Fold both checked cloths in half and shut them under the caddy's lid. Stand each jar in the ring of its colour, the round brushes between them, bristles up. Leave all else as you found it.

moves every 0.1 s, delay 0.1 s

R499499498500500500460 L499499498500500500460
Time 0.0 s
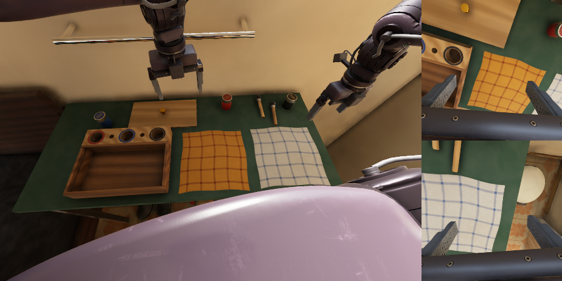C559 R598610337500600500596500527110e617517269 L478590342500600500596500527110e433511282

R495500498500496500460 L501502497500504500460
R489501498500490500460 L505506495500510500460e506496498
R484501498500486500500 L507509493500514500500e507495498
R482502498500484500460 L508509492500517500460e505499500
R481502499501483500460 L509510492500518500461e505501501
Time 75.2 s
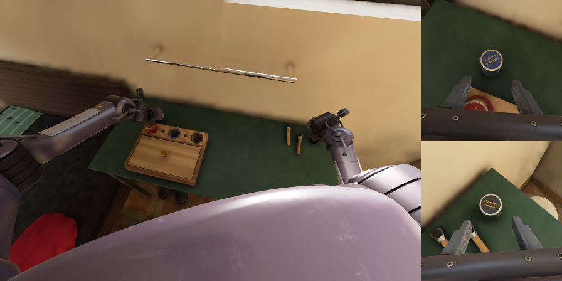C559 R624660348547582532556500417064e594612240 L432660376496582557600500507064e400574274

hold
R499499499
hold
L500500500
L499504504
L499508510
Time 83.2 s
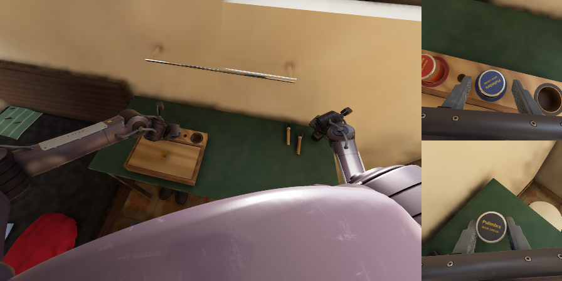C559 R634663355547582532556501417043e595611247 L455657356505582557600500492064e395574269

R461476499500488500500 L464486473500491500500e477490478
R450488499500485500500e493504492 L458494472500490500500e477491474
R445496499500484500500 L460497474500490500500e480493474
R444500499500483500500 L470500479500492500500
R444501499500483500500 L480499486500495501500
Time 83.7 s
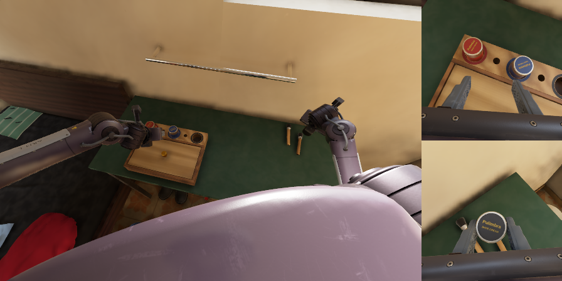C559 R613652355540582542572500431043e592614243 L438649343496582557600500508064e383569257

R444501499500483500500 L490499493500497501500
R444500499500483500500 L497500497500499500500
R444500499500483501500 L499500499
R444500498500483501500e506497507
R444500498500483500500e508496511
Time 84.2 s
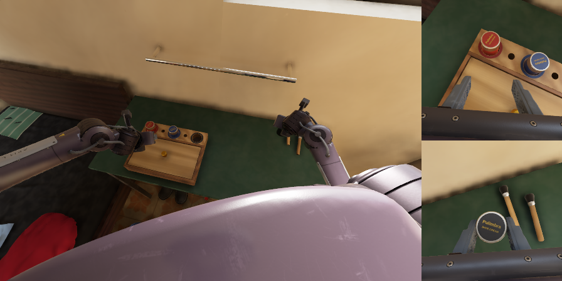C559 R582653355524582552591500458043e592613240 L432649339493582556599500513064e380568253

R444500498500483500500
R444500498501483500500
R444500498501483500500
R444500497500483501500
R444500497500483501500
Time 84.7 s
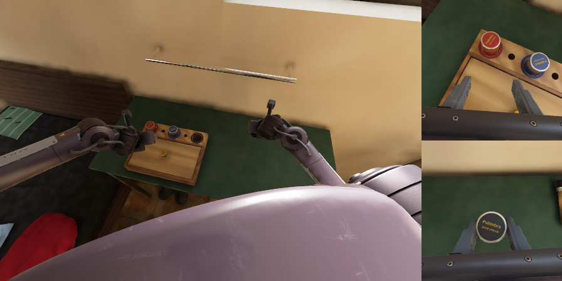C559 R551653354507582558599499489043e596611248 L433649339493582556599500513064e380568253

R443500497500483500500
R444500497500483500500
R444500497500483501500e483507524
R444500496500483501500e480507524
R444499496500483500500
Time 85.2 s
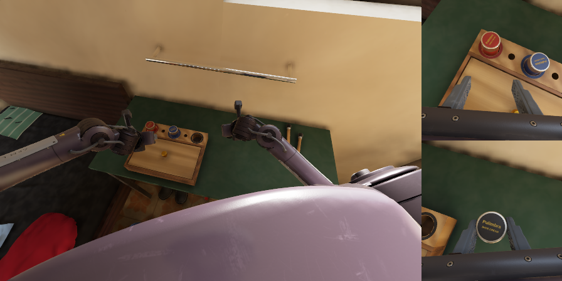C559 R520654353488582556598500521043e589614259 L433649339493582556599500513064e381568253

R444499496500483500500
R447500496500484500500
R451500496500485500500
R463499496500489501500
R476499497500493501500
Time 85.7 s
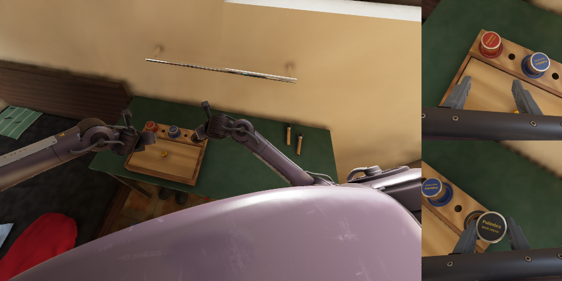C559 R490655352472582550586499550043e575618270 L433649339493582556599500513064e381568252

R489499498501496500500
hold
hold
hold
hold
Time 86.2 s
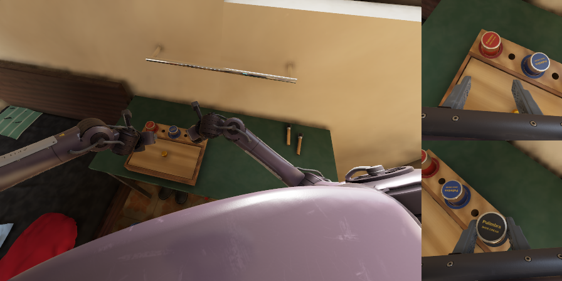C559 R483655352468582548583499556043e572618273 L433649339493582556599500513064e381568252

hold
R502500499 L502499499
hold
hold
L501500499
hold
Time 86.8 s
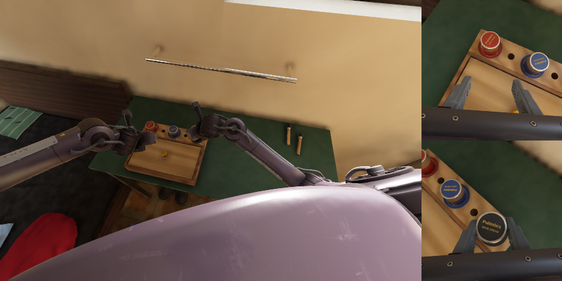C559 R484655352468582548583499556043e572618273 L433649339493582556599500513064e381568253

hold
R501503499499500501500
R501507498
R501508498499500500500
R502508499
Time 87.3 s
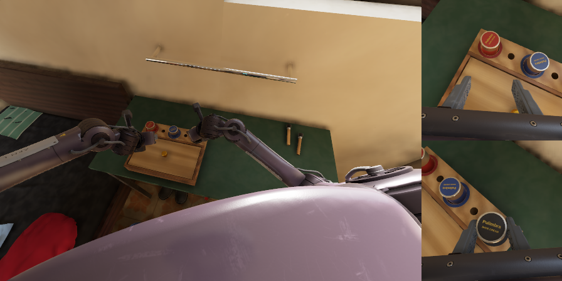C559 R484657351468582547583501556043e572618272 L433649339493582556599500513064e381569253

R501510499
R501512499
R500512499
R500512499
R501507499
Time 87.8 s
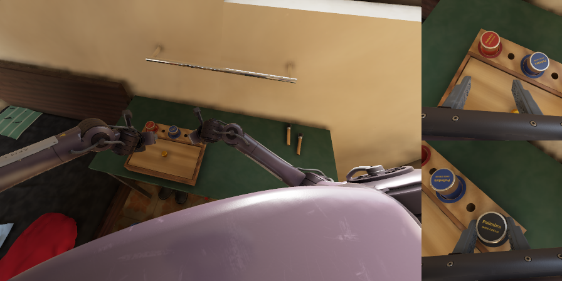C559 R484664351468582547583501556043e574618273 L433649339493582556599500513064e381568253

hold
hold
R501500499500500500521
hold
hold
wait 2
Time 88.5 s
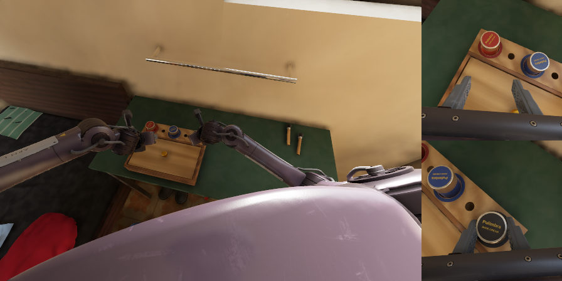C559 R484665351468582547583501556047e574618273 L433649339493582556599500513064e381569253

hold
hold
hold
R501493498
R503484496
R507474493
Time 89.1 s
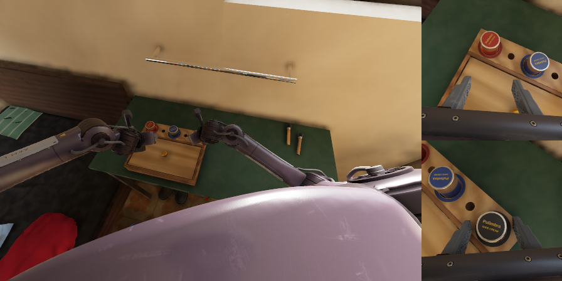C559 R484663351468582547583501556064e574618273 L433649339493582556599500513064e381569253

R511466490500501500500
R524472491499504500500
R540487495499508500500e512501481
R551500499499510500500
R556506500499511499500 L501499500
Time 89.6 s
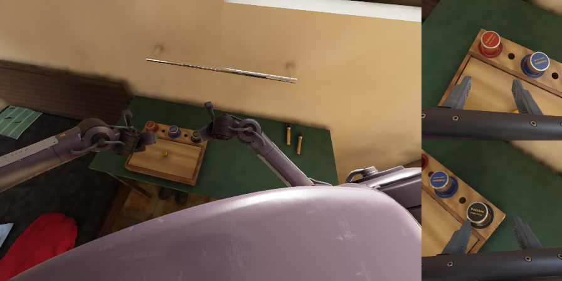C559 R498651348471583549587501549064e577619264 L433649339493582556599500513064e381569253

R556507500499512499500
R555507500499512500500
R554507500499512500500
R554507500499511499500
R555506500499511499500
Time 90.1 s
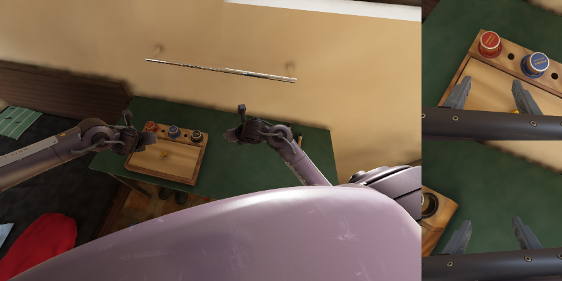C559 R528656348483584552596502529064e589616251 L433649339493582556599500513064e381569253

R555507499499512500500
R554507499499512500500e512492485
R555507499499512499500e510492488
R555507500498512499500e507494490
R554506499499511500500
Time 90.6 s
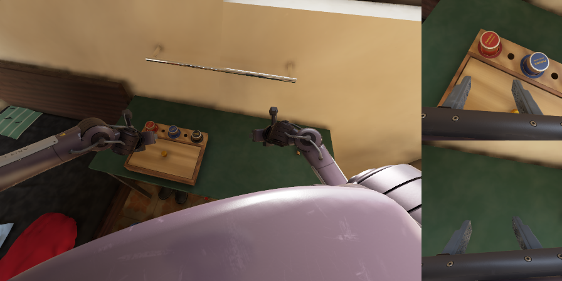C559 R558660348495585552600502507064e595611240 L433649339493582556599500513064e381569253

R554506499499511499500
R554507499499512499500
R553507499499512500500
R551506498499511499500
R542504499499509499500
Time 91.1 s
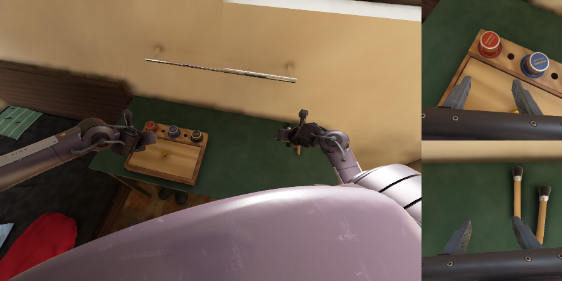C559 R588664348506586550599501485064e598608235 L433649339493582556599500513064e381569253

R530503499499507499500
R517501499
R506499499500501500500
hold
R499499499
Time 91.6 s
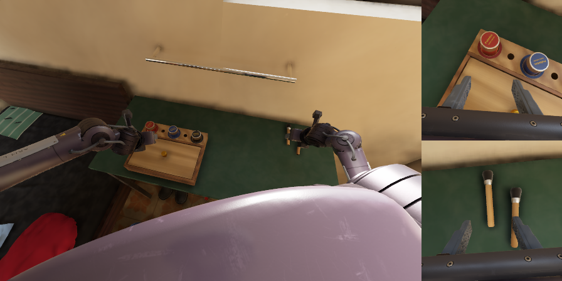C559 R600665348511587548597501477064e599607235 L433649339493582556599500513064e380569253

hold
hold
hold
R498499499
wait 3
R500508502500501500470
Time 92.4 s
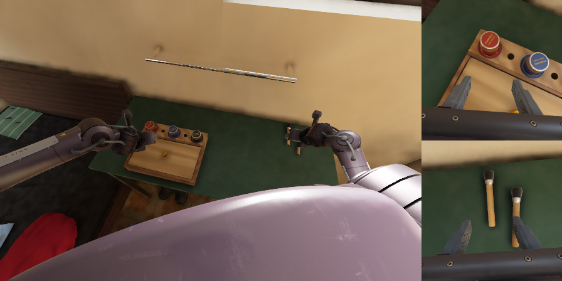C559 R599665348511587548597501477064e599608235 L433649339493582556599500513064e381569253

R500519506501501499500
R500525510e504499510
R501527510
R502522508
R501515505
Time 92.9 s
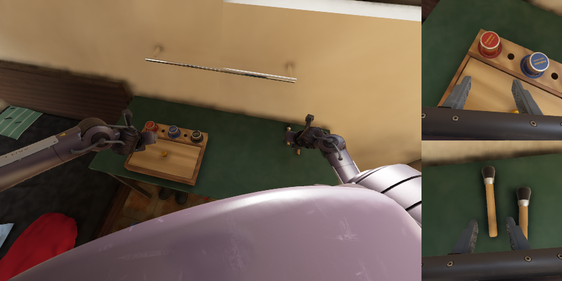C559 R600677352512587549597500476037e599608239 L433649339493582556599500513064e380569253

R500506502
hold
hold
R500499499500500500466 L500499499500500500472
hold
hold
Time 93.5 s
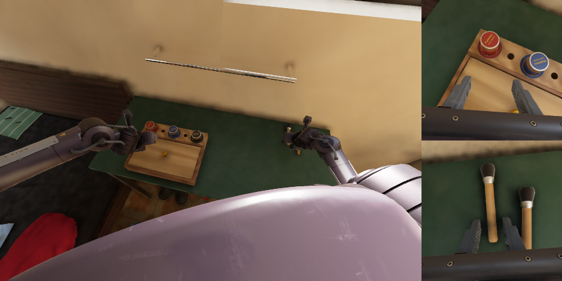C559 R600680353512586549597500476034e599608241 L433649339493582556599500513064e381569253

hold
hold
hold
R499498498 L501499499
R499490499 L509494502499503497500
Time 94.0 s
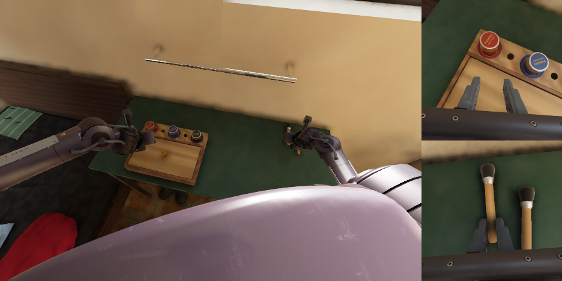C559 R600680353512587549597500476012e599608241 L433649339492582556599500513036e381569253

R500480499 L519489507498507495500
R500467499 L531482512498510492500
R497459499501500500500 L540478514497513490500e509494518
R485458500504497501500 L542476515497515489500e510493519
R471463501508494502500 L543475515497515489500e512494520
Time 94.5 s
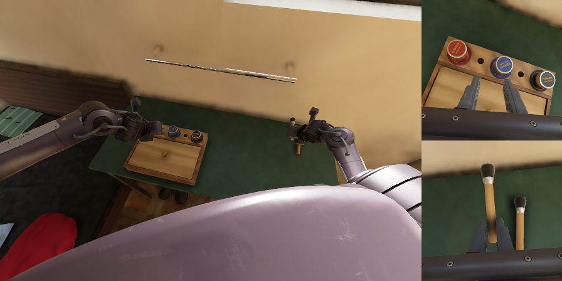C559 R599664353512586550597500477012e599608240 L448641345513584552599487495036e383567258

R459473502511491502500 L543475514497514489500
R452483502513490502500 L543475514497514488500
R449487502515489502500 L543475514496515488500
R449487502515489503500 L542474514497515489500
R449487501515489503500e498498489 L541474514497514489500e524493525
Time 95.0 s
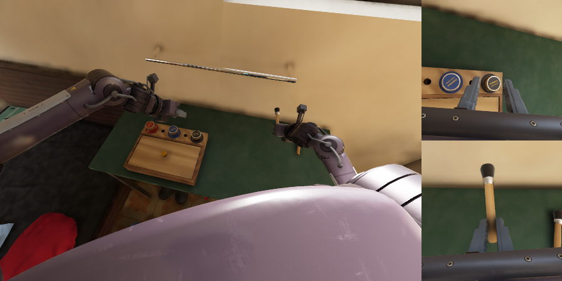C559 R575653355498572569600507495012e597608231 L473627354544581538589465470036e392565270

R449487501515489503500 L538477512497513490500e526493524
R449487501515489503500 L530481509498511492500e523493520
R449486501514489502500 L521487506499507494500
R449486500514489502500 L510492502500504497500
R448486499515489503500 L502497499500501499500
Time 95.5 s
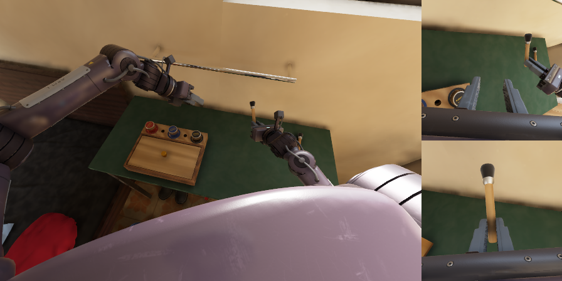C559 R546646356479551583598510519012e594608227 L489618359562574524575451456036e403562280

R448486499515489503500
R449486499514489502500
R449487499514489502500 L499499499
R449487499514489503500
R451487498514489503500
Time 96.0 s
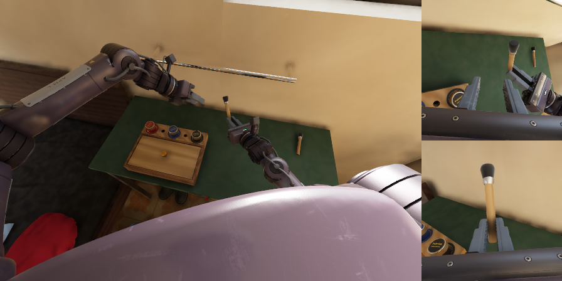C559 R518639357459526587591506541012e587614230 L490617360563574524575451455036e404561281

R455488498513489502500
R464490498510492502500
R476493498506495501500
R488496498503497501500
hold
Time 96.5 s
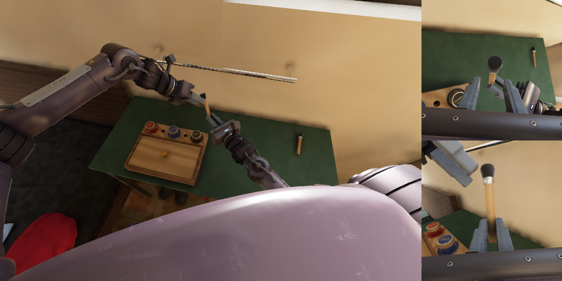C559 R499634356446508584584500555012e581618236 L490617359563574524575451456036e404561281

hold
hold
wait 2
L499500499
hold
hold
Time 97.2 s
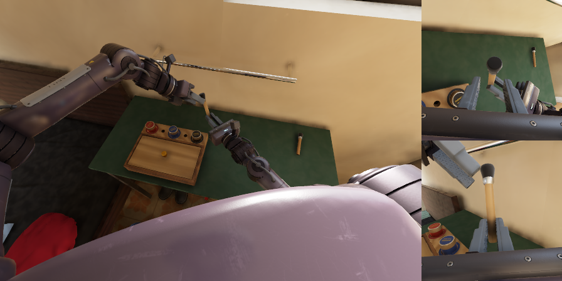C559 R499634356445508583583501555012e581618237 L489617360563574524575451455036e404561281

hold
L504504500499500500500
L509509502499501500500
L513513503499501500500
L514514504
L511512503
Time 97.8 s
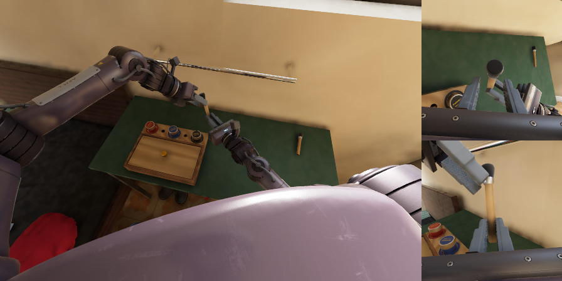C559 R499634356445508583584501555012e581618237 L493621361563575522575450456036e408563283

L507508501
L503504499
hold
hold
hold
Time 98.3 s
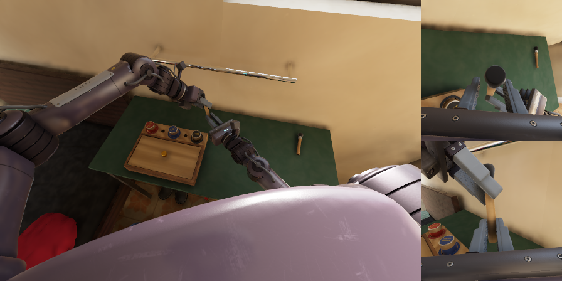C559 R499634356445508583584501555012e581618237 L497625362563575522575450456036e411565284

L500499499500500500464
hold
hold
hold
hold
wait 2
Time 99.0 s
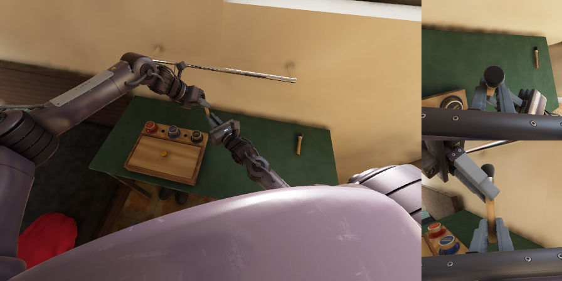C559 R499634356445508583584501555012e581618237 L497625362563575522575450456013e412565284

hold
hold
hold
R500499499501500500521
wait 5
R502499494
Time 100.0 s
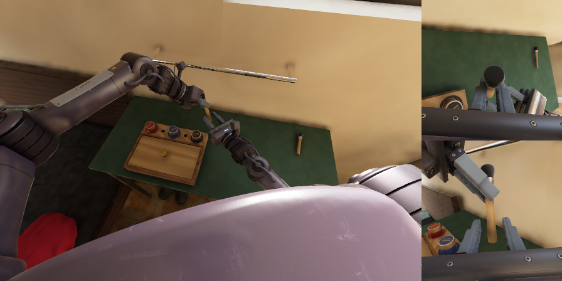C559 R499634356445507583584500555033e580618237 L497625362563575522575450456013e412565284

R508498485
R518499478499501499500
R530501475497503499500
R540506478494507499500 L495495498501499501500
R547511487490511499500 L487489498503498502500
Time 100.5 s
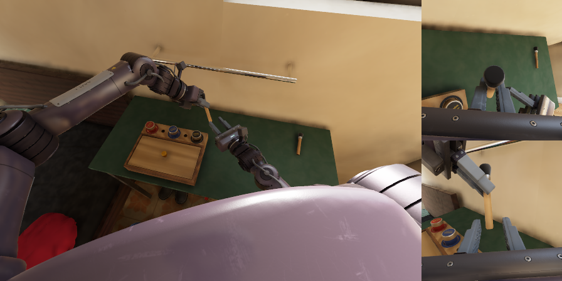C559 R507634348447510584585501553033e587613228 L497625362563575522575450456013e412565284

R551514494488513499500 L474485499506496505500
R552516495488513499500 L460484499508493508500
R552516494489514498500 L452489498510492509500e468492479
R553515494489514498500 L449499498511491510500e469495476
R553515494488514499500 L449510498512491510500e472499475
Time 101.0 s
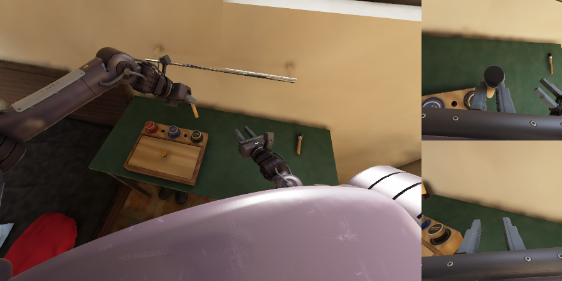C559 R535642344468529590595508531033e592604216 L480619362551577537584465458013e399561277

R553516494487513499500 L450520498511491510500
R553516493488513498500 L453528498510492510500
R553515493488514498500 L458534498510493509500
R554515492488514498500 L464538498509493507500
R553515492488513498500 L469539498507494506500
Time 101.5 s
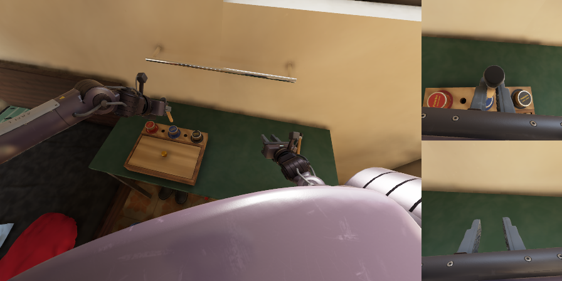C559 R564651341492551586599510504033e596598210 L454631362529575559594489467013e386565263

R553516492488513498500 L476534498505496505500e498511492
R553515492488514499500 L484525499504497504500
R552514492488514499500e508499508 L491514499
R550514492488513498500e508500511 L496505499501499501500
R542511493490510498500e506502510
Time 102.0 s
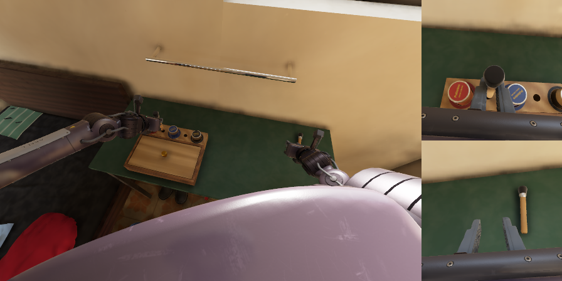C559 R594660336514569571597505477033e599595211 L442647362519571568597499474013e385571258

R530507494493507499500e503503508
R517504496496505499500e502503505
hold
hold
hold
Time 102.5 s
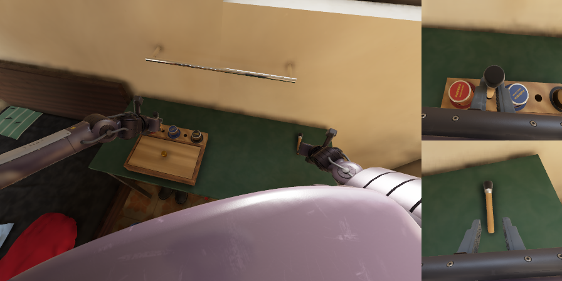C559 R608664334524576560593499464033e601596214 L442648362518571568597500474013e384571258

hold
R499510502500500501500 L500503499501500499500
R499521506 L499507499
R501527509 L499509499501500500500
R502528510500499500500 L500508499
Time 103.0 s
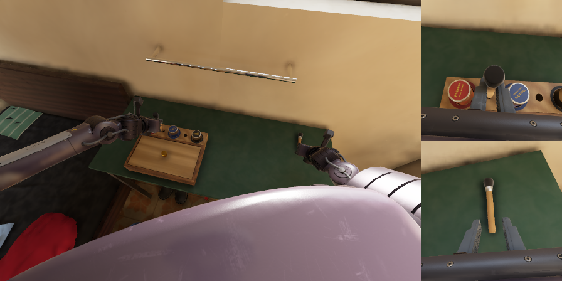C559 R608668336523577560593500464033e600598217 L442649362519571568597499474013e385572258

R502523508 L500512499
R501516505 L500516499
R500508501 L500519498
R500501499 L499519498
L499515498
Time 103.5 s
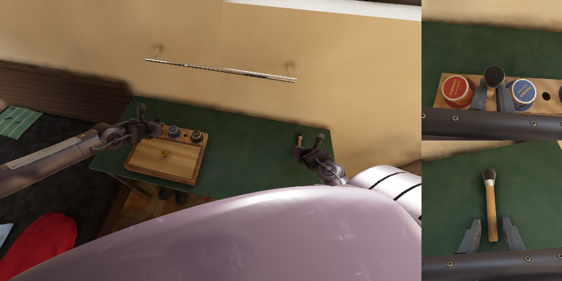C559 R609680340522577560594500465033e599602223 L442657362519570569597500474013e386576259

L500509499
L500504499
hold
hold
R499499499500500500466 L500499499500500500523
hold
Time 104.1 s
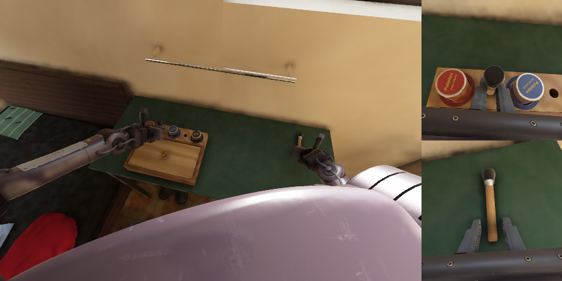C559 R609679340522577560594500465033e599602223 L442662362519570569597500474013e388578259

hold
hold
hold
R500499499
R500497499 L499498498
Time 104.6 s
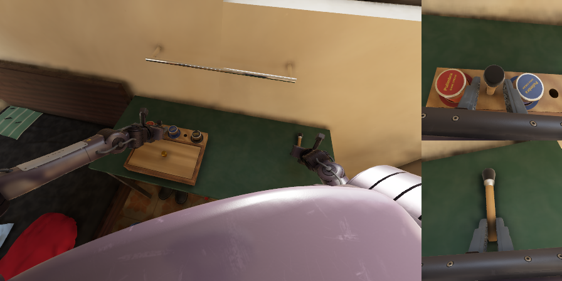C559 R609679340522577560594500465012e599602223 L442662362518570569597500474036e388578259

R500490499 L498493492e495493497
R500481499 L496485485
R500470499e506492495 L494477478
R497461499e506492494 L497472475499501499500
R487458501503497500500e503493492 L513469485496504495500
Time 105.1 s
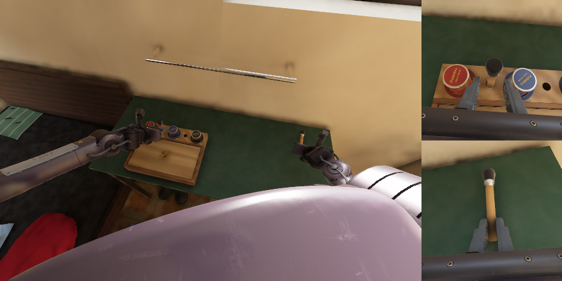C559 R609672339522577560594500465012e601600221 L441656356518570569597500474036e383574254

R475462504507494501500e500494490 L530470497492506492500
R463474507510492501500 L540470505490508491500
R454484510512490501500 L544470507490509491500
R450488509513488502500 L544470507490509491500
R449488508514488502500 L543469506489509491500e519487530
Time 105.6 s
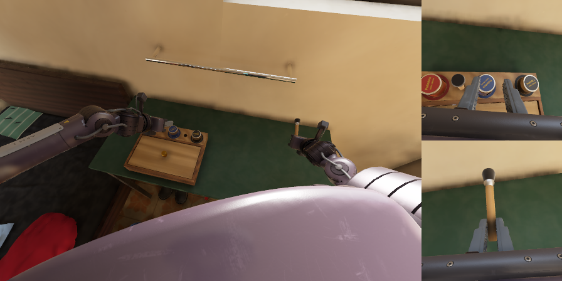C559 R593655343513568572597505477012e600598216 L457640354536575556592483464036e384568260

R449488507514489502500 L543469505489508490500
R449488507514489501500 L543469505490508490500
R449489507514488501500 L541471506491508491500
R449488507513488502500e493510508 L537473506491507492500
R450488507513489502500e494511510 L528480503493506494500
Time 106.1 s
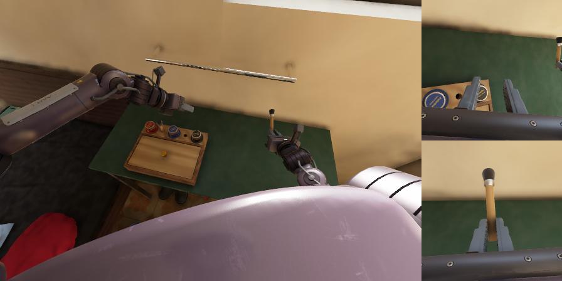C559 R565649348494547588599511501012e595602215 L480623358556576533580459456036e397563275

R450488506513489502500 L518485501496504496500
R449488505513488502500 L508492500
R448488505514488501500 L501497499
R448488505514489501500 L499499498500500499500
R449488505513489502500
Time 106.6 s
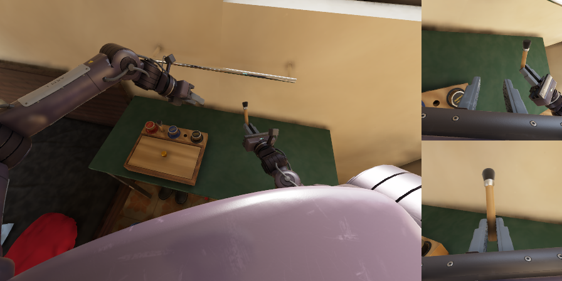C559 R537643352473523593596511525012e590609221 L489617359563574524575451455036e403561281

R450488505513488502500
R450488505513488501500
R452488504512489501500
R456489503511490501500
R466492502509492501500
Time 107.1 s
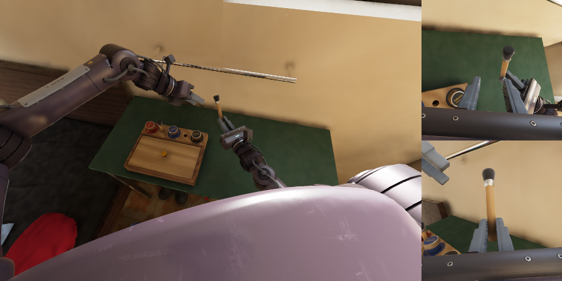C559 R509637355453500588588504547012e583616232 L490617359563574524574450455036e403561280

R478494501506494501500
R489496499
L500499499
hold
hold
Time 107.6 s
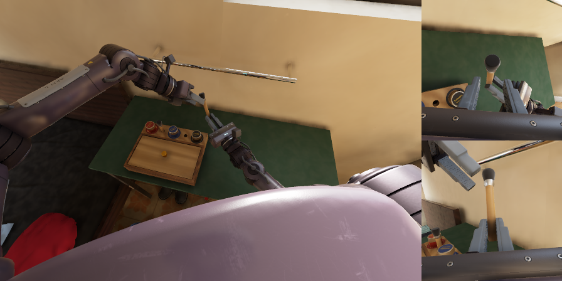C559 R499634356445491583584500555012e580619238 L489617359563574524574450455036e403561280

hold
hold
R501500499
hold
hold
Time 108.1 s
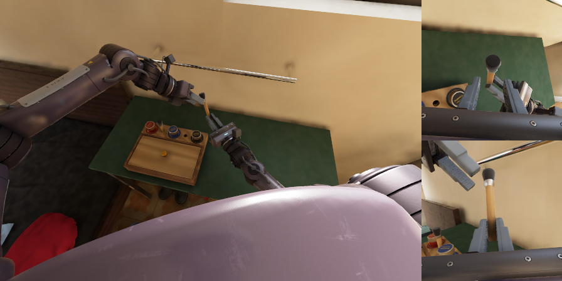C559 R499634356445491583584500555012e580619238 L489617359563574524574450455036e403561280

hold
hold
hold
hold
hold
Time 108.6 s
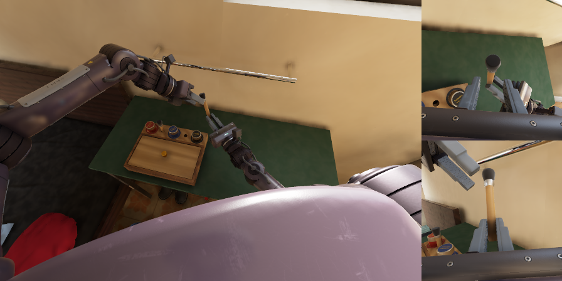C559 R499634356445491583584500555012e580619238 L489617359563574524574450455036e403561280

L504505501
L509511503
L513515504499500501500
L514516505
L512512504500500500500
